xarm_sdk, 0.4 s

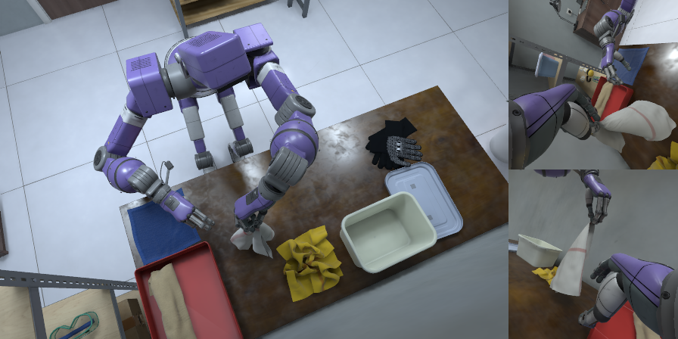R 548 -150 157, 40 45 -80, 77 31 56, 70, tips 15 4 124, 24 89 126, 6 89 125, -10 40 66. L 657 -14 337, 50 0 -87, 19 97 11, 0, tips 16 -43 122, 23 -57 125, 6 -55 124, -10 -43 56. Base. Camera 817 -68 1200, -33 11 -94, 33 95 0
right.set_servo_cartesian([548.3, -150.1, 157.2, 144.8, -12.9, 121.1])
right.set_gripper_position(618)
right.move_thumb(14.7, 4.3, 124.5)
right.move_index(23.8, 89.0, 125.7)
right.move_middle(6.5, 89.3, 125.4)
right.move_ring(-10.0, 40.4, 65.7)
left.set_servo_cartesian([657.5, -13.7, 337.1, 172.7, 29.2, 165.2])
left.set_gripper_position(0)
left.move_thumb(15.8, -43.1, 122.2)
left.move_index(23.0, -57.0, 124.7)
left.move_middle(5.7, -55.1, 123.8)
left.move_ring(-10.2, -43.1, 55.7)
base.move(0.0, 0.0, 0.0)

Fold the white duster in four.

right.set_servo_cartesian([569.9, -148.0, 155.2, 149.0, -28.7, 114.2])
right.set_gripper_position(620)
right.move_thumb(14.7, 4.5, 124.5)
right.move_index(23.8, 88.6, 125.7)
right.move_middle(6.5, 89.5, 125.5)
right.move_ring(-10.0, 40.4, 65.4)
left.set_servo_cartesian([657.4, -13.7, 337.2, 172.7, 29.2, 165.2])
left.move_thumb(16.7, -51.1, 119.2)
left.move_index(22.1, -52.3, 123.2)
left.move_middle(5.5, -52.1, 122.5)
base.move(-0.2, 0.0, 0.0)
